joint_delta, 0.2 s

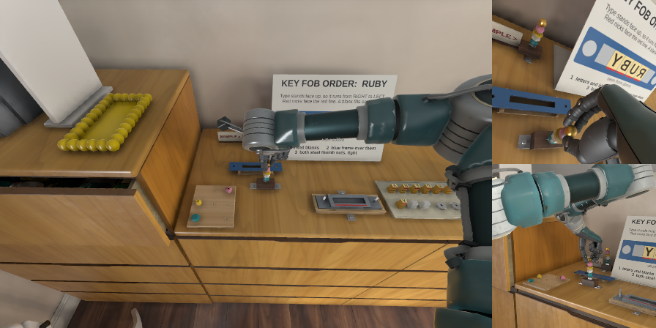R joints 105 30 -111 108 -118 84 -70, 558 -67 109, 0 0 -100, 88 -48 -1, 9, tips 15 33 124, 24 57 126, 6 57 125, -10 41 58, -21 40 53. Torso joints 853. Base. Head 0 46. Camera 135 -3 546, 70 0 -72, 0 -100 0

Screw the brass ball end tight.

R489412506396613643722491t502509497i499494498m500497499r500501498l500500499 B500500500
